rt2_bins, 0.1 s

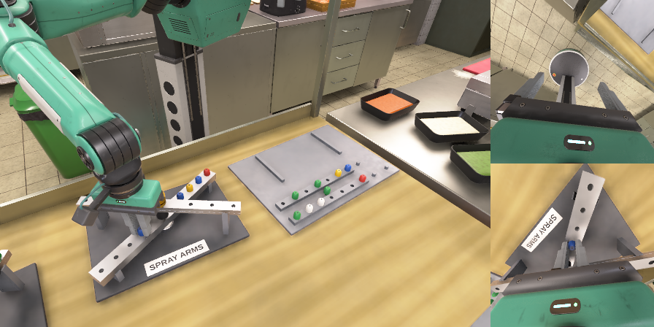R 447 -712 63, 1 0 -100, -89 -46 -1, 14. L 370 26 353, 1 0 -100, 0 -100 0, 110. Base. Camera 823 -899 549, -42 64 -65, 83 56 1

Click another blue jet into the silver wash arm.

0 128 128 128 128 129 128 194 128 128 128 128 128 128 0 128 128 128
